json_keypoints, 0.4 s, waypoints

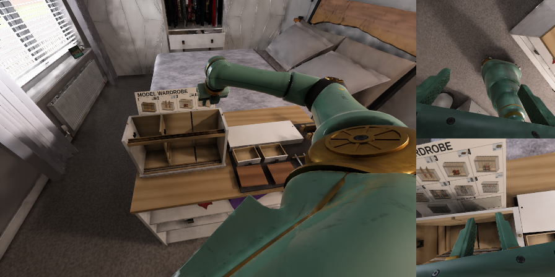R 518 -453 1099, 49 -26 -84, -48 -88 -1, 32. L 390 269 1133, 0 0 -100, 0 -100 0, 110. Base. Head -43 46. Camera 94 -55 1481, 51 -47 -72, -68 -73 0
{"right": {"points": [459.8, -422.7, 1199.1, 530.5, -430.7, 1099.1, 505.9, -476.1, 1098.7]}, "left": {"points": [389.7, 269.4, 1253.0, 389.8, 204.0, 1133.2, 389.9, 334.0, 1132.8]}, "base": [0.0, 0.0, 0.000], "head": [-0.749, 0.806]}

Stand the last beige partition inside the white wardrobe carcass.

{"right": {"points": [404.6, -563.2, 1194.1, 475.5, -566.7, 1094.0, 453.9, -613.6, 1093.7]}, "left": {"points": [389.6, 269.3, 1253.0, 389.8, 204.1, 1133.1, 389.9, 334.1, 1132.9]}, "base": [0.0, 0.1, 0.000], "head": [-0.747, 0.807]}
